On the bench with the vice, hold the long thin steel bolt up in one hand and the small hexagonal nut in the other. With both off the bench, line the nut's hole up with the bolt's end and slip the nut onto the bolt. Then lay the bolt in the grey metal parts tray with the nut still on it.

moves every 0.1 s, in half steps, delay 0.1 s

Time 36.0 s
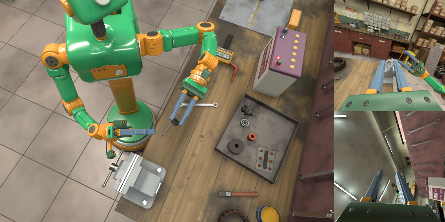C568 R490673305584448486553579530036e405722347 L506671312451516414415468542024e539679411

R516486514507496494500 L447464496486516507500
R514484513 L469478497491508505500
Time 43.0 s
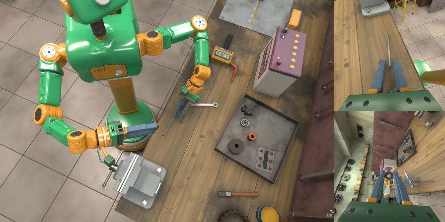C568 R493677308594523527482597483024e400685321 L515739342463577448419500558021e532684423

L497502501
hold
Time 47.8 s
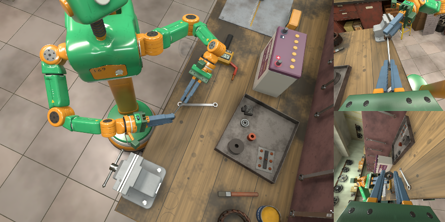C568 R509702328594522525482597484024e404700327 L519707347452559435417495556006e526688429

R526512545
R527512547
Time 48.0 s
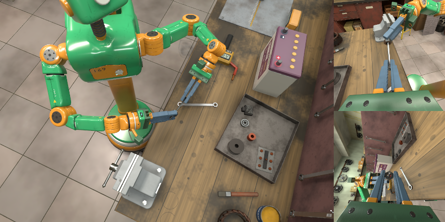C568 R512703332594522525482597484024e406701327 L519707347452559435417495556006e526688429

R524510544
R520508538
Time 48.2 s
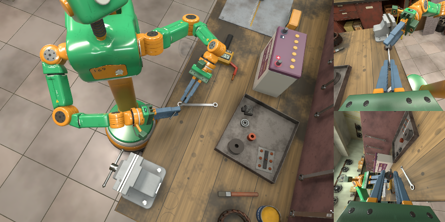C568 R515705337594522525482597484024e408701328 L519707347452559435417495556006e526688429

R514506528
R507502519
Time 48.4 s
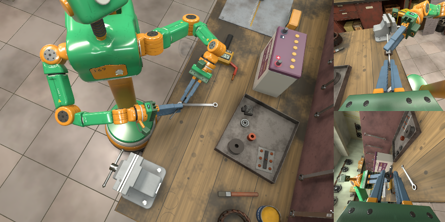C568 R517706340594522525482597484024e410701328 L519707347452559435417495556006e526688429

hold
hold
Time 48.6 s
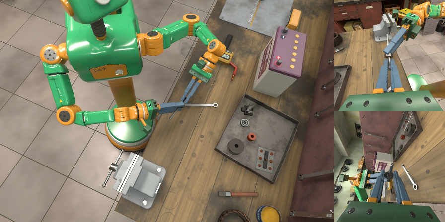C568 R518706342594522525482597484024e411701329 L519707347452559435417495556006e526688429

hold
R497500501500500500511
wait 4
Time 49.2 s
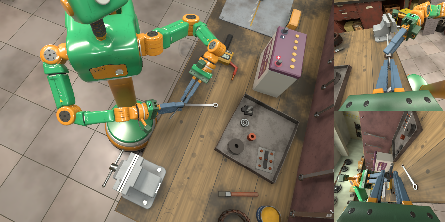C568 R518706341594522526482597484024e411701329 L519707347452559435417495556006e526688429

hold
hold
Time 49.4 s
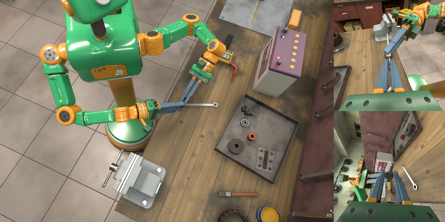C568 R518706341594522526482597484034e411701329 L519707347452559435417495556006e526688429

hold
R495498502
R489498500
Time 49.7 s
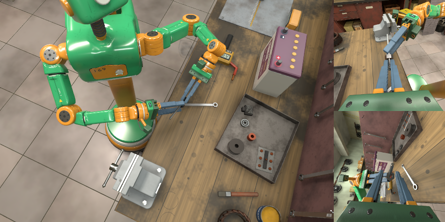C568 R518706341594522526482597484035e411701329 L519707347452559435417495556006e526688429

R481496498 L499498502
R472494494 L500500500500498500500
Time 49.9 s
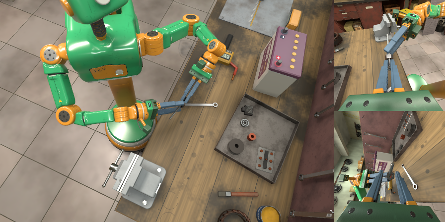C568 R517706341594522526482597484035e410701328 L519707347452559435417495556006e526688429

R462490492 L509502500502494501500
R452488489 L523504497503488499500
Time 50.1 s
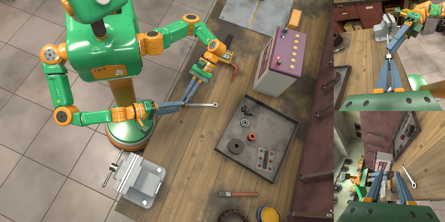C568 R515705341594522525482597484035e408701328 L519707347452559434417495555006e527688429

R452488489 L543506493503480497500
R458490492 L560510490505472498500e504500495
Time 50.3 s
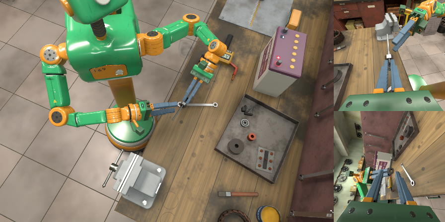C568 R510704339594522525482597484035e403701327 L522707346455559433415494552006e527687429

R468492494 L574514487505466498500
R477494496 L583516487505464498500
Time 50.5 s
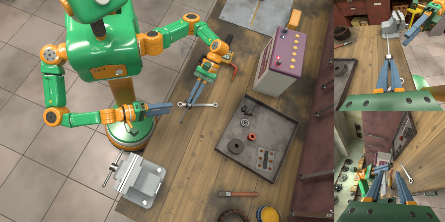C568 R505703338594522525482597484035e399701327 L528708345461561431410493544006e527687428

R487498499 L587516487508462497500
L587514487508460497500
